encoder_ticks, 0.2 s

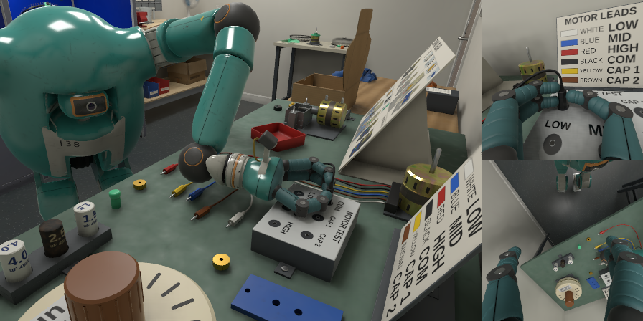R joints 160 63 -71 95 136 -115 -8, 355 -110 333, 0 0 -100, 0 100 0, 126, tips 0 -75 146, 12 74 147, -12 74 147. L joints 135 40 -133 88 -145 92 39, 728 271 61, 76 65 -4, 64 -75 -15, 8, tips 0 13 128, 12 -12 130, -12 -12 130. Torso joints 346. Base. Camera 1033 -115 338, -75 50 -44, 53 84 5
3871,2764,1239,3134,3599,737,1952,126,0,-75,146,12,74,147,-12,74,147,3579,2508,535,3048,401,3092,2492,8,0,13,128,12,-12,130,-12,-12,130,346,0,0,2048

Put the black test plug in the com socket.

3871,2764,1239,3135,3599,737,1953,126,0,-75,146,12,74,147,-12,74,147,3579,2508,535,3046,401,3092,2491,20,0,19,130,12,-19,131,-12,-18,130,346,0,0,2048
